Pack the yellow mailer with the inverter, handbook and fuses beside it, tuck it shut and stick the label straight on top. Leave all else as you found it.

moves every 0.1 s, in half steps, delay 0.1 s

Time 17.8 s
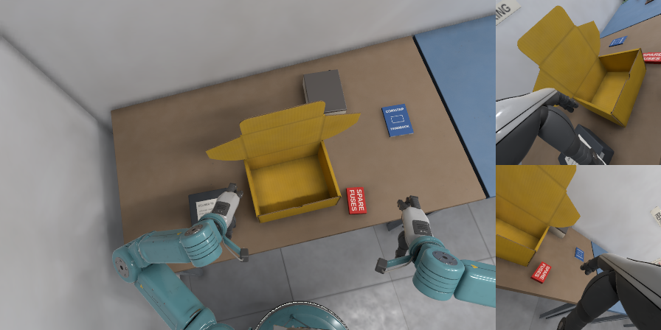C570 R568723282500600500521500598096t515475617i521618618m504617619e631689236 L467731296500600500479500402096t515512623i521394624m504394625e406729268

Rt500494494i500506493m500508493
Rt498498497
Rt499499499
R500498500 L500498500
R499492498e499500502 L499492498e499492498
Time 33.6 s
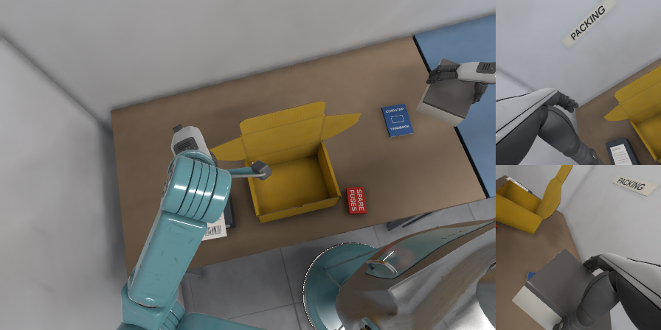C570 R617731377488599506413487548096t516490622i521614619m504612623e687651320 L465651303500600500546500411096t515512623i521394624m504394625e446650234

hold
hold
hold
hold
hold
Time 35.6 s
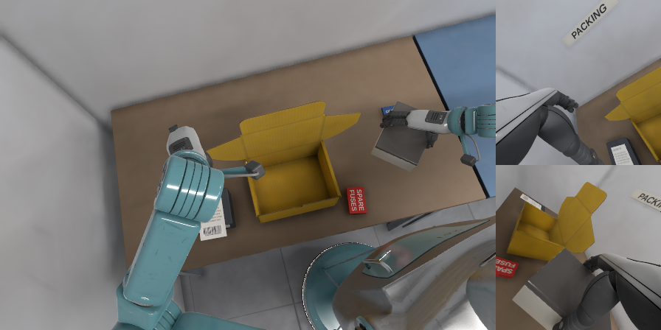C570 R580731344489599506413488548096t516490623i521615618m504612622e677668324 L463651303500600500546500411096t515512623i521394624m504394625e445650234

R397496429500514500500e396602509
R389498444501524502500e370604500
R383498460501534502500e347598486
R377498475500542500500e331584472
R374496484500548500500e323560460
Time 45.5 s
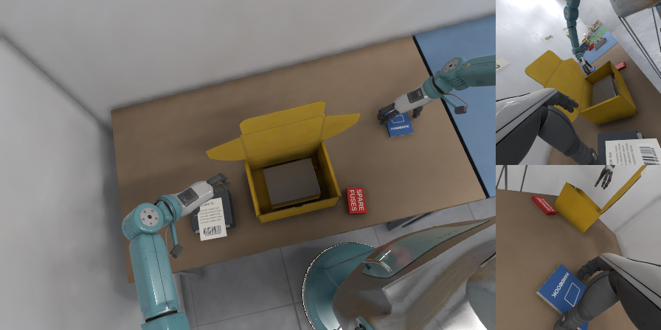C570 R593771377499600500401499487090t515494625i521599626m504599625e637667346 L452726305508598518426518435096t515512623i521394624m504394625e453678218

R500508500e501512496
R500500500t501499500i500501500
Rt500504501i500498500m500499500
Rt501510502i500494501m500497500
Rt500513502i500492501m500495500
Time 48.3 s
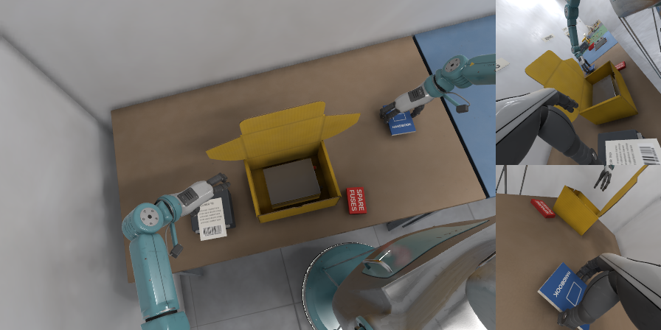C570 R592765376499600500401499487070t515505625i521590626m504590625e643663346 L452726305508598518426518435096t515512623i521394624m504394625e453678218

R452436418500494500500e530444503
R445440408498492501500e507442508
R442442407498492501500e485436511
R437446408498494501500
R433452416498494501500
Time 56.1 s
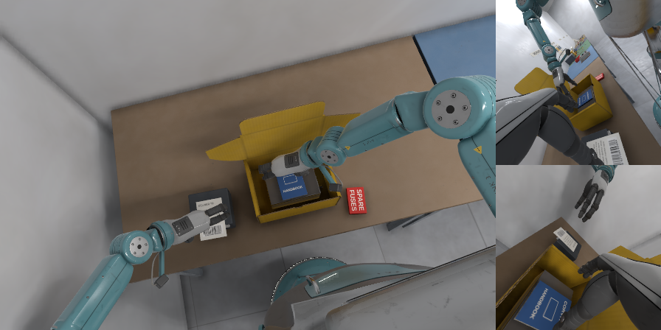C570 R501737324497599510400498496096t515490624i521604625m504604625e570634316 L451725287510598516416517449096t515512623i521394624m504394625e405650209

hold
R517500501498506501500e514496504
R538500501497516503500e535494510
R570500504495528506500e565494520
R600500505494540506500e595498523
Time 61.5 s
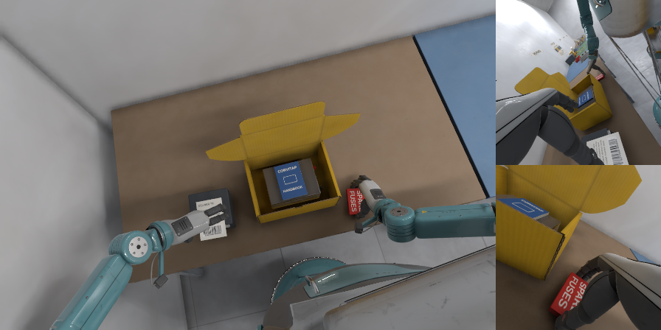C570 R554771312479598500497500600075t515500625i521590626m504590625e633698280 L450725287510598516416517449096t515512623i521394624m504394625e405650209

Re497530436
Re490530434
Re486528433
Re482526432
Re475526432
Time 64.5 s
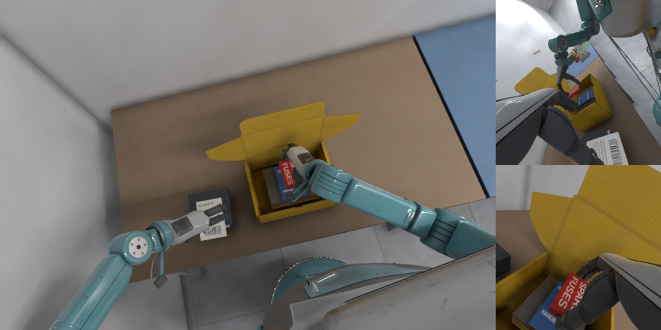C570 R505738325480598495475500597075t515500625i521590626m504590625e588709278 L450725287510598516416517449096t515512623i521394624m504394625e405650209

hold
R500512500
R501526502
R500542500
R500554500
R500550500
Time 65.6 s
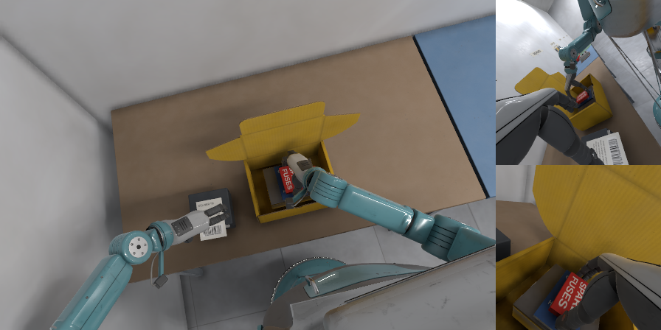C570 R505752326480598495475499597075t515500625i521590626m504590625e589710274 L450725287510598516416517449096t515512623i521394624m504394625e405650209

R500500500
hold
Rt501507501i499496500m500497500 L499500502500502500500t500498501i500502501m500503500
Rt500502500i500499500m500499500 L497498518500510500500t500492501i500508501m500508500
Rt500499500i500501500m500501500 L494494535502520499500t500489501i500511501m500512500
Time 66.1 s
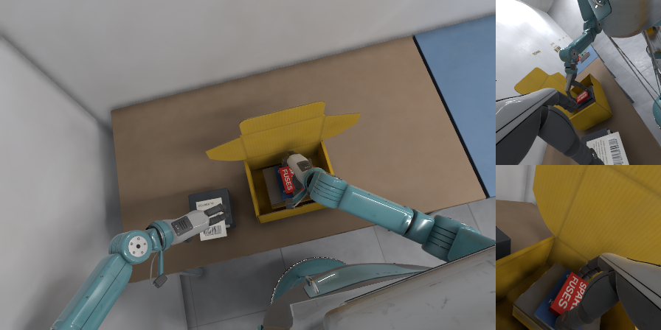C570 R505753326480598495475499597076t515499625i521590626m504590626e589710274 L450725288510598516415517450096t515511623i521396625m504395625e405651209

Rt500499500i500501500m500502500 L491490559502534499500t500488500i500513500m500512500
Rt500499500i500502500m500502500 L488488579502546499500t500489500i500510500m500511500
R500488500t500498500i500503500m500503500 L487486596502556499500t500492501i500504501m500503500
R500470500t500494499i500508500m500507500 L488484604502562499500t500498500i500501500m500501500
R502454501500498500500i500508500m500509500e505494517 L488480600502558499500t500497500i500501500m500501500
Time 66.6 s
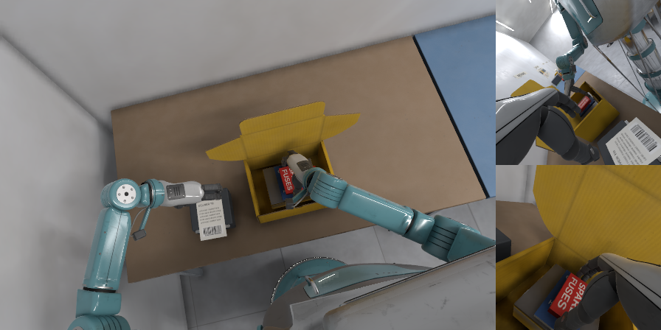C570 R505751325480598496475499597082t515496625i521593626m504593626e589710274 L448722307517598512403519487069t515495625i521411626m504410625e413677227

R507444502500494500500t500497500 L489482589502552501500t500483499i500510500m500506500
R513442502502488501500i500502500 L490486576502546501500t501469496i499519499m500511499
R532458501507468502500 L491488559502536501500t500498500i500502500m500502500
R551478503511450503500t500501500 L494492542502526501500t500514500i500493499m500497500
R562492504513440502500 L496496522
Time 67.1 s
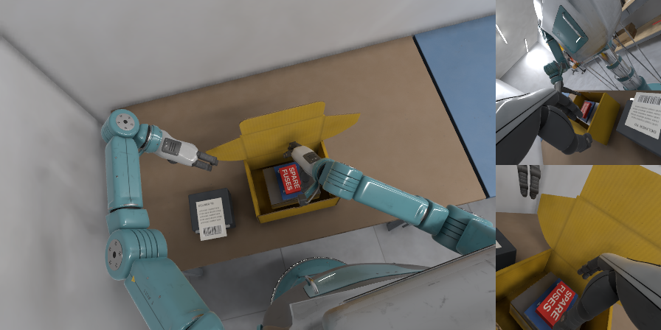C570 R510738326480598496459495591094t515492624i521601626m504601626e595709279 L446718327522597506406520529044t516478624i521421626m504416625e428673266

R564498504513436502500 Lm500498500
R561500502513436502500 L496502499501500502500i500498500
R562498506512436505500 L498502499
R562494512512436505500
R561490523513436502500
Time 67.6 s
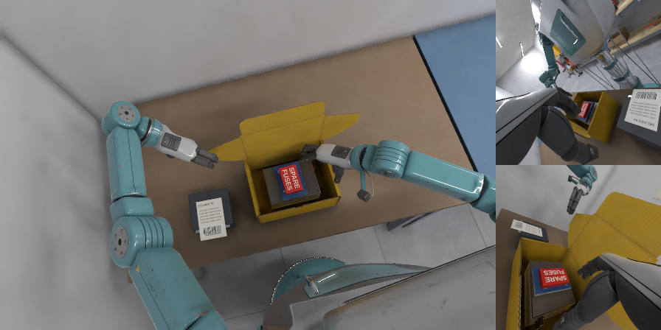C570 R527737327479598496416484551093t515493624i521601626m504601626e622698288 L445718329522597506407519532066t515494624i521413625m504413625e432670271

R559482530513438502500
R558476539511438503500
R556468546511438503500
R553462551514436504500
R550458554514436504500
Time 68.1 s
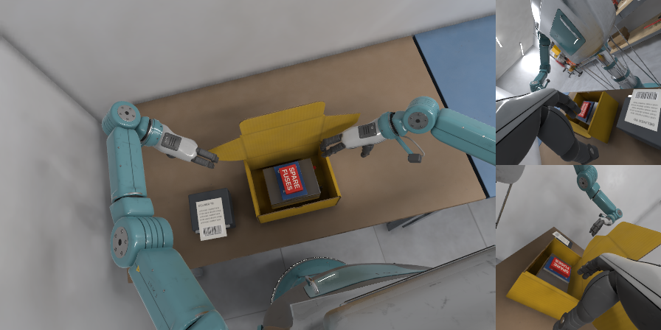C570 R543731337479598497402479495093t515493624i521601626m504601626e632682298 L445718329522597506407519532066t515494624i521413625m504413625e432670271

R548456556514436504500
R548456556513436502500
R545458553513440502500
R536466541509452502500
R525480526506468500500
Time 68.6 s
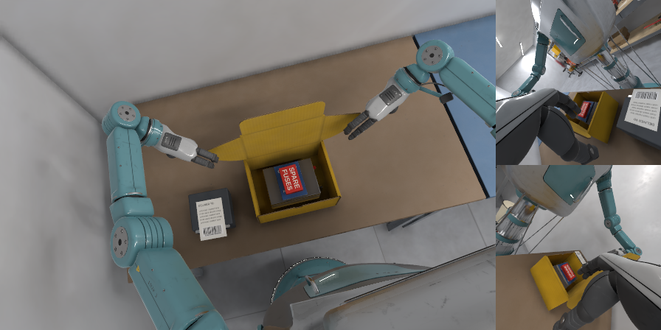C570 R556719351477597496422479441093t515493624i521601626m504601626e621674309 L445718329522597506407519532066t515494624i521413625m504413625e432670271

R512492513504484499500
hold
hold
hold
hold
R483504499t500504500i500498500m500497500 L514502506
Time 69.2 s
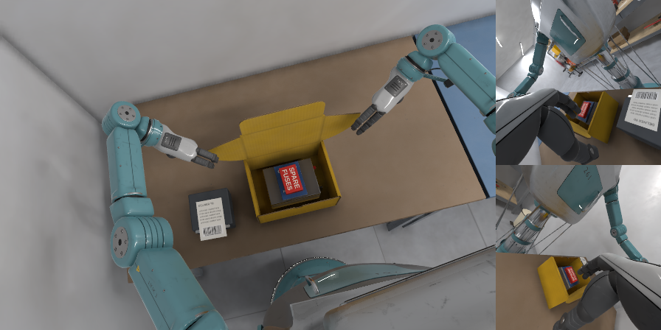C570 R558718353477597496429481433093t515493624i521601626m504601626e615670313 L445718329522597506407519532066t515494624i521413625m504413625e432670271

R466506500t500510500i500492500m500492500 L531506513
R446510500t500513500i500489500m500489500 L551510522
R431512500t500505500i500490500m500489500 L563512527
R430512496t500505500i500498500m500495500 L566512526
R439510491500504500500i500498500m500497500 L558512520499494498500
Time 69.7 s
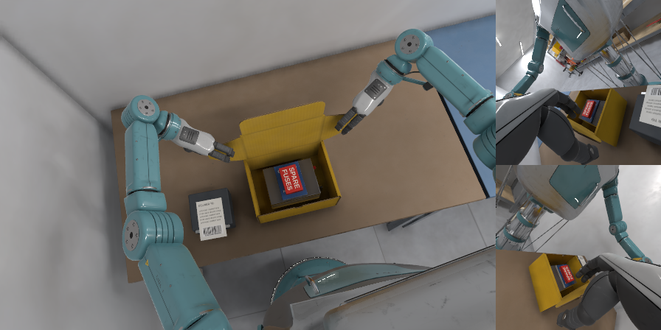C570 R545720353478597496429481433071t515503624i521589626m504589626e607671314 L457720334522597506407519532066t516494624i521413625m504413625e436672274

R462506491501526502500t500505500i500501500m500500499e522516489 L540508509501474496500
R482502489500548506500t500501500m500499500e572528476 L520502498502454493500
R496498487498558509500t500501500i500502500 L510498491504442493500
R498496486499562511500t500504500i500498500m500498500 L509496487503438491500e449544407
R497496482499564511500t500509500i500495500m500497500 L510496484503436491500
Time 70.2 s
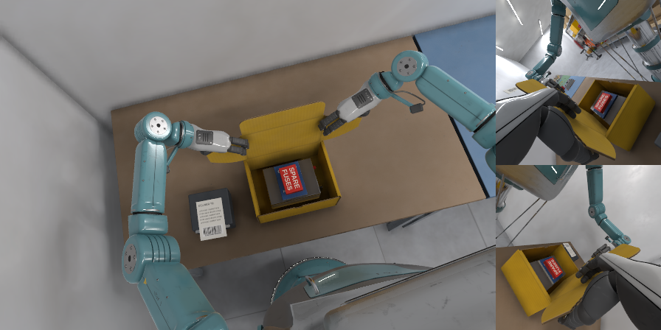C570 R538721351474597504411478461067t515507624i521590626m504588625e614676310 L465721335522596515403523499066t515494624i521413625m505413625e433681264

R496498478499564511500t501510500i500494500m500496500 L513496481501436489500
R492498475498564509500t501507500i500495500 L517496480503436489500t500500501m499500500
R489496472497564509500t501501500m499498499 L521498481503438491500
R483496472497562511500t501497500i500499499 L526498482503440491500
R477498473499558511500t501495500i500501499m499501499 L531496486503440491500t501499500
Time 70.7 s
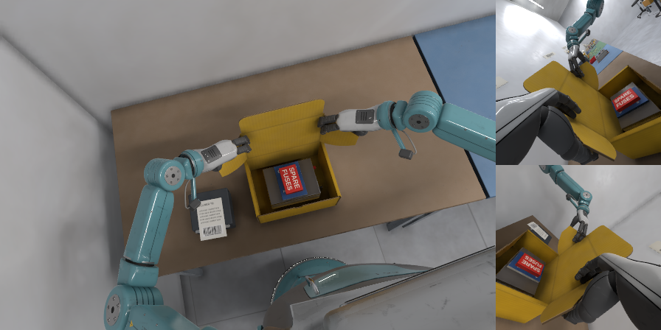C570 R536720345474595518406470516054t515515624i521583626m505585625e632680299 L469720331517595528421530447066t514494625i521413625m505413625e424688240

R469498474499556511500t501495500i500502499m499502500 L539496490503444491500t502499500
R463498476498554509500t501496500i500503500 L546496492503448491500m498498500e549558468
R456498480498540507500t501497500 L550496499502462493500m499497500e561562488
R451498484499522502500 L554498505501478496500
R452500487t502504500i500498500m500495500 L551500510
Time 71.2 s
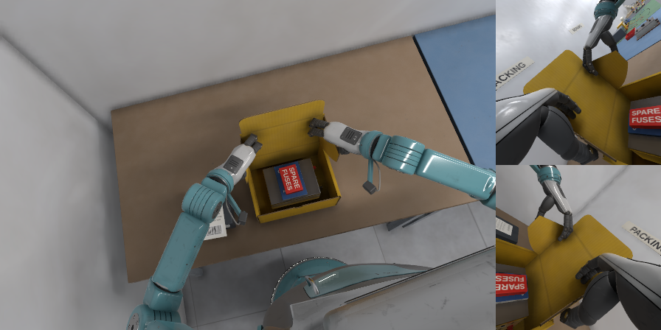C570 R526719339476593529424464553062t513509624i521586625m504586625e625696289 L480719329510593536452536420066t514494625i521413625m503413625e431698230

R458504492t502498500i500501500m500501500 L543502510t503499500m500498500
R474502497t503497500 L525500507
R489502499
Rt503498500 L502500501
hold
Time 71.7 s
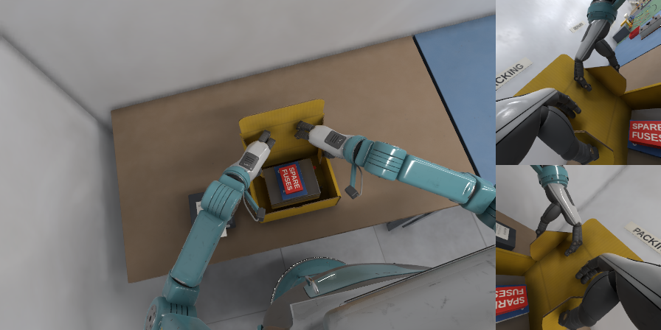C570 R519719337477593529424464555067t514505624i521587625m504586625e616700289 L487719330509593536454536419067t515494625i521413625m503412625e438703233

R500500500m501502501 Lt502498499m501500500
Rt502501501
Lt502498500
Rt502502501 L501500502m500501500
R500502500m499500499
Rt502502500
Rt502502500
R506494500t502500500i500502500m500502500 L494494495t501501500i500498500m500498500
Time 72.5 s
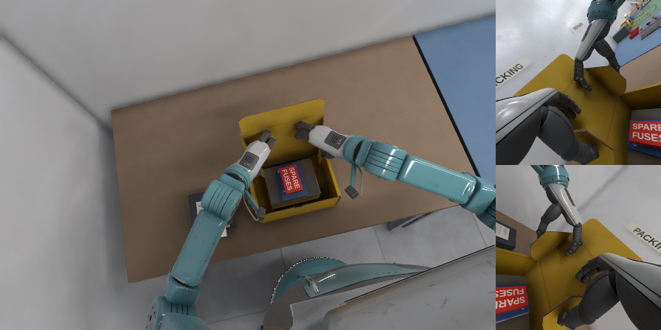C570 R519719337477593529424464555067t515505625i521587625m504588625e616700289 L487719331509593536454536419066t516494624i521413625m504412625e438703233

R516482497 L486482490
R532462496495500506500i500502500 L473464481498498494500
R549442498487502512500 L455444476493496485500t500500501
R565440507477504522500t500500499 L437440479487494472500t500500501
R574452523468506531500 L421452488483492459500
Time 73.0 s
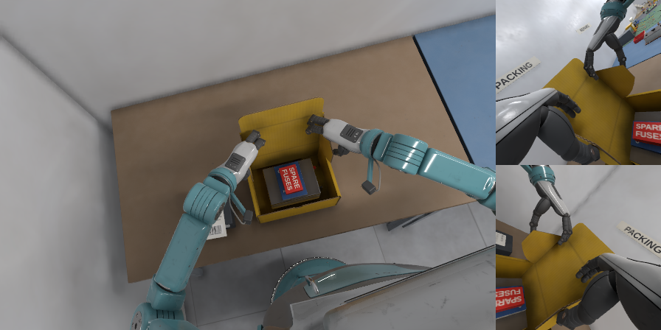C570 R527710337471593523427463558070t517505625i521589625m504590625e623697289 L480710326516593533458537417070t516496625i521411625m504411625e432699231

R572476543461508537500t499500499 L416476507480490449500
R560502559461510537500t499500500 L421502528480490449500t499500499
R533524567468510531500 L441524547483492457500
R499538567477506522500 L472538561489494470500
R468538547487502512500t499500500 L509538556495496483500
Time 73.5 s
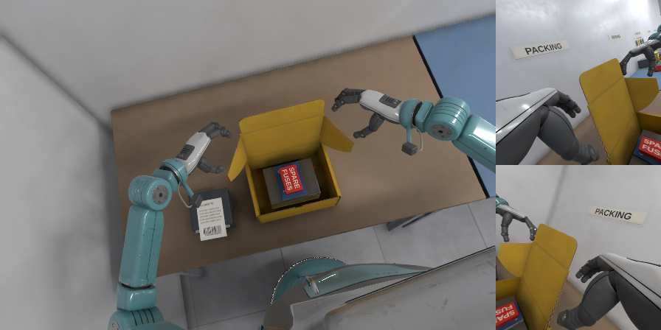C570 R540708349445584498443464574070t516505624i521589625m504590625e638688288 L463708332551584521480535409070t515495624i521411625m504410625e424692229

R446526516494502506500 L541526538498498492500
R441514491 L558514518
R447506483 L557508508
R461506474 L548506494
R478510461 L536508474
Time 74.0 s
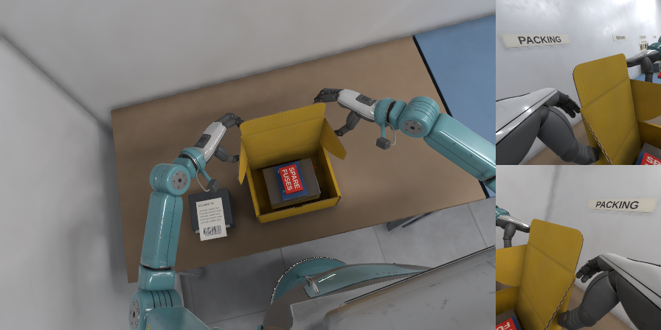C570 R527714351442581495445466576070t514504624i521589625m504590625e626693292 L474714339555581521483535408070t514496624i521411625m504410625e432697238

R494514447 L528514454t502500501
R504518438t502500501 L522518443
R508524437 L519524440e503514443
R509532439t503500501 L517532440
R508540445t503501500 L515540447t503499500
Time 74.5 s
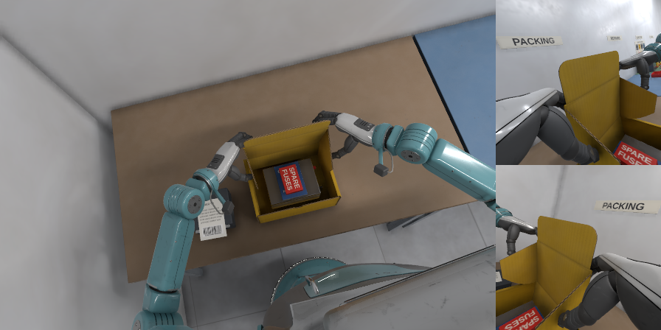C570 R527719337442581495445465576070t514504625i521589625m504590625e628699283 L480719326555581521483535408071t514496625i521411625m504410625e432700227

R509546453 L511548455
R509556462t502502500i500497500m500499500 L509554460t502500500i500502500m500501500
R509560468t501505500i500493500m500497500 L507560467t501496500i500506501m500502500
R508558477t501507500 L503560476t500491500i500509501m500503500
R506550486t500504500m500498500 L500550485t500493500i500507500
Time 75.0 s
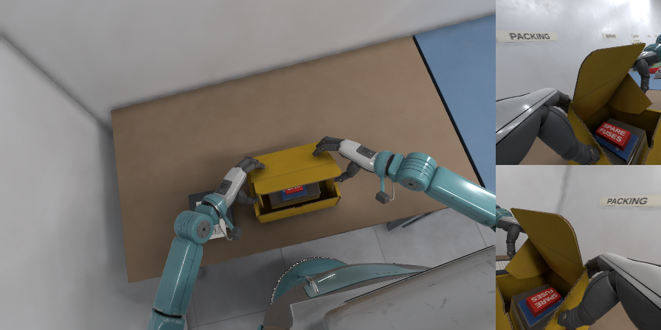C570 R529732326441581495446465576067t515506624i521588625m504588625e632703272 L483732315555581521483535408070t515496624i521411625m504411625e434702215

R504534493t501504500i500496500m500497500 L500534492i500505500m500504500
R502516499t501501500 L499516498
Ri500499500m500498500 L500506500t502498500
Rt501500500 Lt502499500
Rt501500500i500501500 Lt502500500i499500500
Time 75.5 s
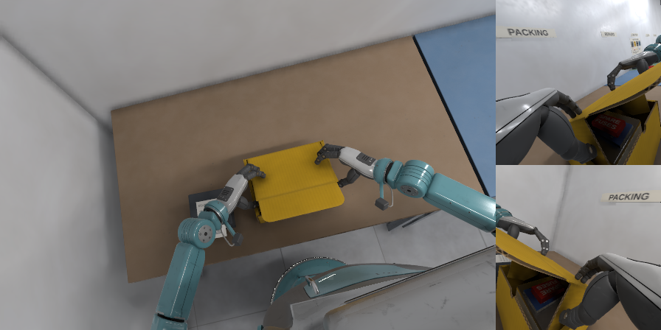C570 R530738325441581495445465576063t514507624i521584625m505587625e632703270 L483738314555581521483535408062t514491624i521416626m505412625e435702213

Rt501500500 Lt502501500
Rt501500500
Lm499502500
R500496500t501499500i500501500m499500500 L496492501t502501500i500499500m499501500
R503488503t502498500i500504500m500502500 L491478505t502503500i500496500m499499500
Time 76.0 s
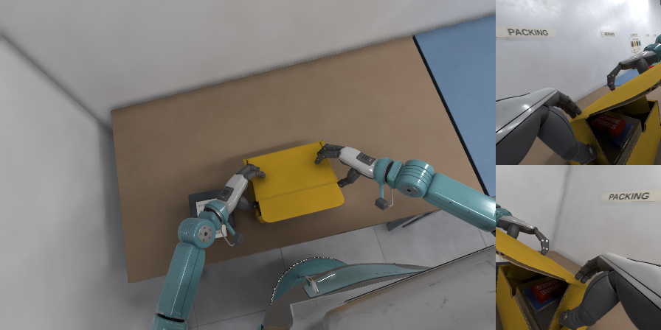C570 R530738325442581495445465576065t514506624i521584625m505587625e632703270 L483738314555581521483535408063t513493624i521416626m505412625e435702213

R506474506t501496500i500506500m500503500 L484456509499504502500t502504500i500494500m500497500
R512460511501500502500m500503500 L481434514498512507500t501504500i500494500m500496500
R517456509500502513500t501497500i500503500 L488416522498526515500t501504500
R520458502502504527500 L499408530499540523500t500502500
R524466495503506537500 L506404534497550530500
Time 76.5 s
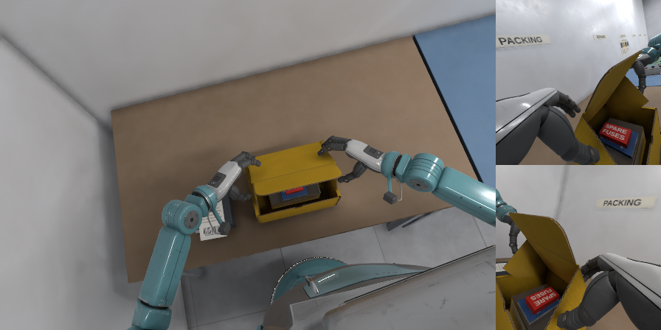C570 R533729326437577496448462577073t515502624i521591625m504591625e636701271 L479722317550586513468532411073t515497624i521409626m504409625e428697219

R525472492503506543500 L508404533497552532500
R524476491501506546500 L519410528497552532500
R525478492501508546500 L536420522497552532500
R525478492501508546500 L561436515497554532500
R522476491503508545500 L585452504497554532500
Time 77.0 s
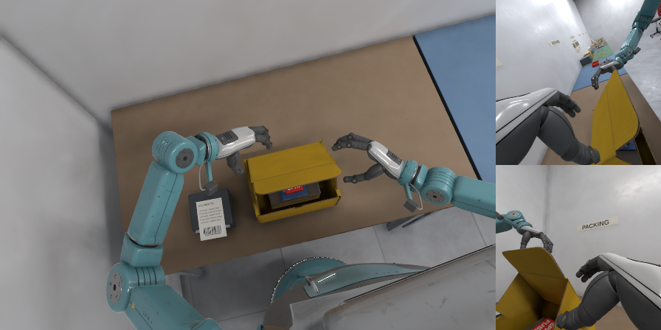C570 R538721325412547502472444578074t515502624i521591625m504591625e647690273 L484699324523597492423513438074t515498624i521409626m504409625e425684251

R520476490503506543500 L599464497497552532500
R517478488502506541500 L605472493499548532500
R514482492502504533500 L590480494499540525500
R508490493503502522500 L563486495499526517500
R503494497502502512500 L532492496500514506500
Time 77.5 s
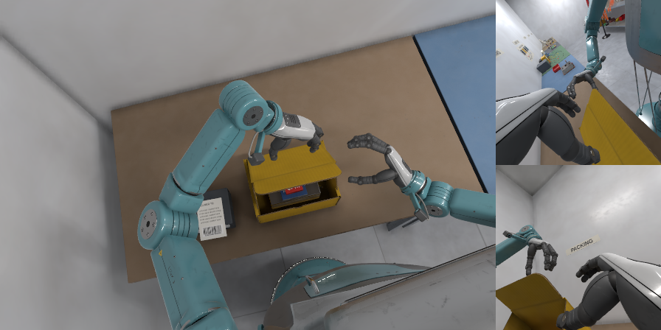C570 R543714322401514508498437578074t515502624i521591625m504591625e646691273 L508691323491599487404488476074t515498624i521409626m504409625e443673278

L510498499501506502500
hold
hold
Rt500502500i500498500m500499500 L501500498t500499500m500501500
R494500500m500498500 L504506484t500497500i500501500
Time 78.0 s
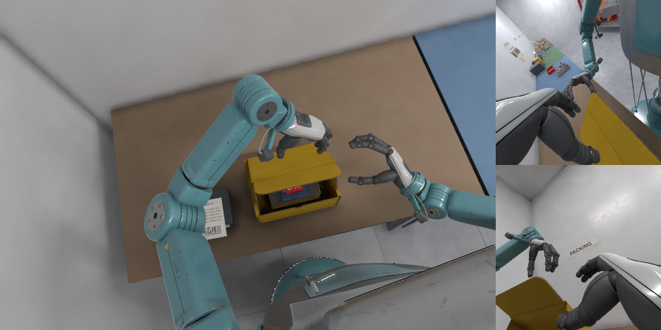C570 R543713322401510509500437578074t515502624i521591625m504591625e645692272 L510691322488598487403486480074t515498624i521409626m504409625e447671281

R487500498t500502500 L507512469t500491500i500504500m500503500
R475500493 L511522453t500497500i500501500m500501500
R466502491 L512530444t500501500i500501500
R462500491 L512538442502500499500
R464500492 L511538447
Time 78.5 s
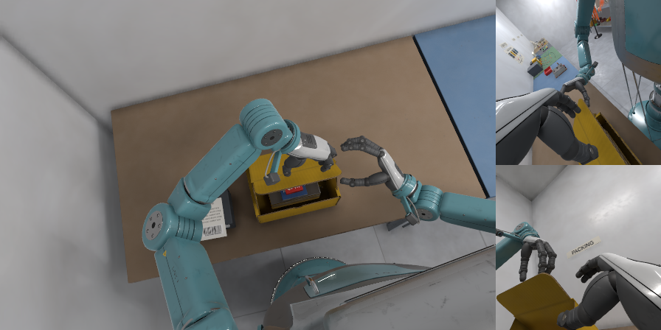C570 R537713321401510509500437578070t515504624i521589625m504589625e643695272 L513696312488599488403486480068t515494624i521411626m504411625e445676277

R474498495 L510534457502500501500
R483496499 L508530464502500501500i501500500
R493500498 L508530464504502501500
R499504496 L509536462506502500500
R500508494 L507546462509500502500i501499500
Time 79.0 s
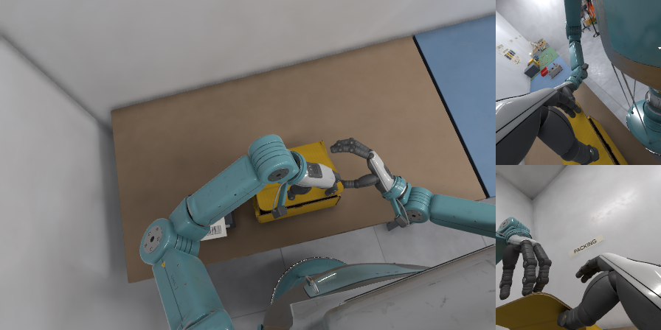C570 R532713320401510509500437578070t515504624i521589625m504589625e639698272 L515705301488599492403486480069t515495624i521411626m504411625e442683270

R502508493 L508554464509500503500
R502510493t501504500 L506552471509500503500
R501512496t503507501 L504550478509502502500
R499514498t504508501 L501548489509502503500
R500516500t506508501 L499548496510500505500
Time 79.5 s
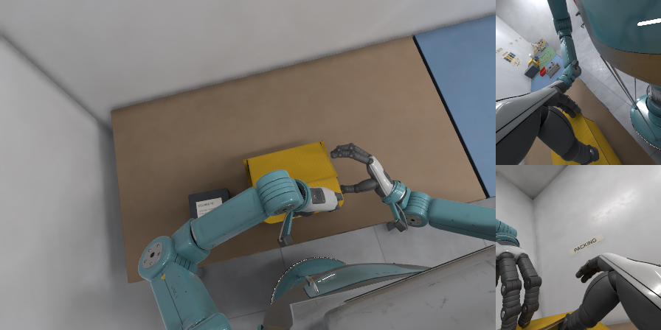C570 R532717318401510509500437577074t511500624i521589625m504589625e638699271 L517718294487599501403487478070t515495624i521411625m504411625e439690262

R501518504t507509501 L498548501508500506500
R500518506t507509501 L496546507507500504500
R496516507t507510501 L493544512507500504500
R497514509t508510501 L494540514510500505500i499500500m500498502
R497512509 L494534514510500505500
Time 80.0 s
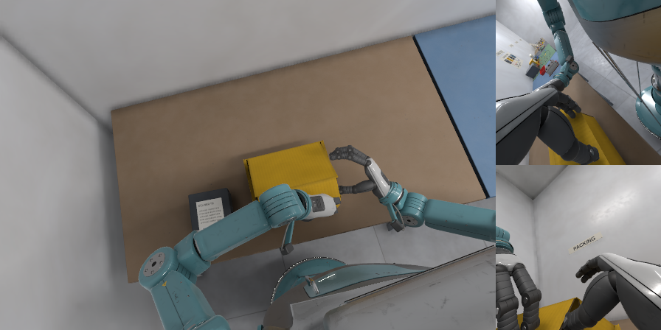C570 R532722319401510509500436577071t512503624i521589625m504589625e635701272 L517728295485598510403488477069t515495624i522410626m504412624e438694256

R498508509t509509501 L493526512510500505500m500497502
R506504505t509507501 L493512504501498504500m500496502
R516500499t509505501 L496496495492498502500
R534496496 L500486492488498502500m500497501
R548496494t507500500 L502484491490500501500
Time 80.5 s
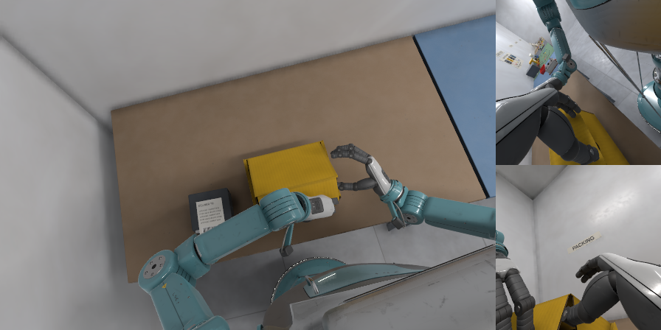C570 R534724320401509509501436577064t516510625i521589625m504589625e635701273 L516730295484598512404487477070t515495624i521410626m504410626e438694255

R553496496t505498500 L501486496494500500500
R545496509499500496500t500496499 L500490500496498499500
R515496548499498490500t495495499 Lm499498500
R487496588501496481500t494496499 L499498502m499499499
R472496607501496477500 L499500502
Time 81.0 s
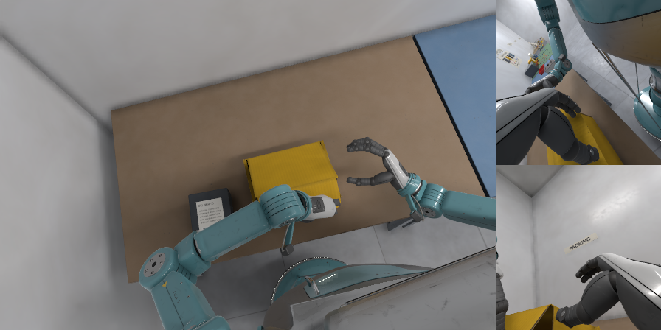C570 R543722326401515508497437578068t519506624i521589625m504589625e642695273 L517727294485599508404487477071t515495624i521410626m504409626e438694256

R466498607501496477500
R451514594501496477500t499499500
R436532578503494474500 Lm499500500
R423546563503494474500
R422550553501496475500 Lm500501500
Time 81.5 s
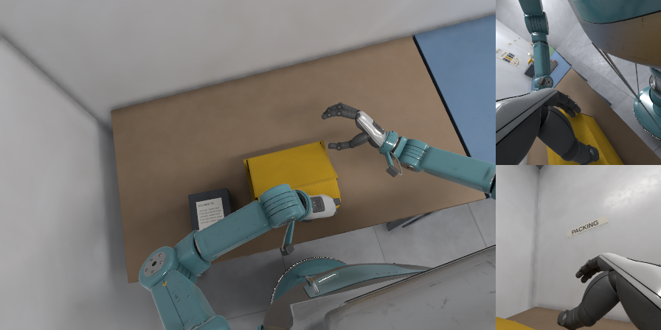C570 R530727351407536503478438575070t515504624i521589625m504589625e629692291 L517727294485598508404487477071t515495624i521410626m504409625e438693257

R435542541500498479500
R452530529502500485500
R475518514
hold
R500502500 Lm499502500
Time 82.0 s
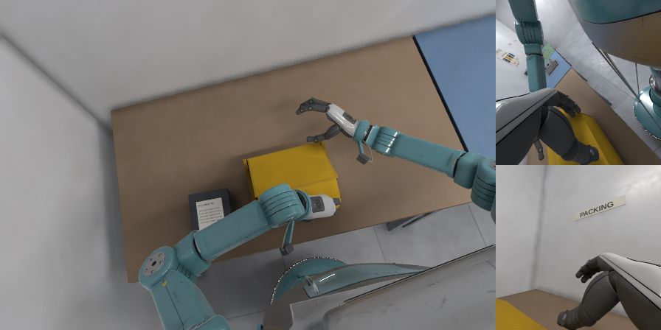C570 R517736359412548502469441575070t515504624i521589625m504589625e610692300 L517727294485599508404487477071t515496624i521410626m504410625e438693257

hold
hold
R497508497 Lm500501501
R494516494 L499504502
R494516494 L497512505502500501500
R494510495 L496518507505500503500
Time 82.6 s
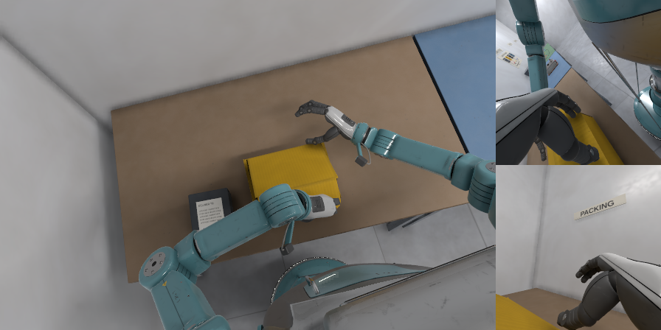C570 R517738358412548502469441575070t515504624i521589625m504589625e609693299 L517727294485598508404487477070t515496624i521410626m504411626e438693256

L496524514509500503500
L495528518516500504500
L494528523520500504500m499501500
L495526525521498506500
L495522525521498506500
